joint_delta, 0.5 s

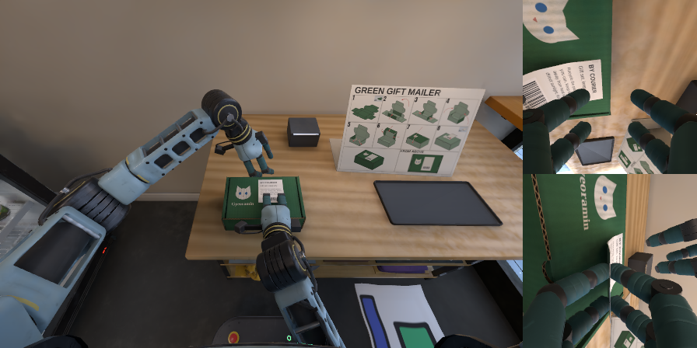R joints -23 -6 -43 130 -51 -61 31, 420 -31 911, 87 1 -49, 49 0 87, 0, tips 19 -6 130, 19 6 131, -19 5 131, -19 -6 130. L joints 62 20 -57 89 -111 85 56, 526 -9 949, 13 -42 -90, 99 1 14, 37, tips 19 27 131, 19 -27 131, -19 -27 131, -19 27 131. Torso joints 684. Base. Head 0 50. Camera 129 1 1380, 64 0 -77, 0 -100 0

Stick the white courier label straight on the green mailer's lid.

R516493504498539445478500t500507497i500487493m500487494r500511494 L481452466453462450502501t500500500i500500500m500500501r500500500 B500500500 E500500
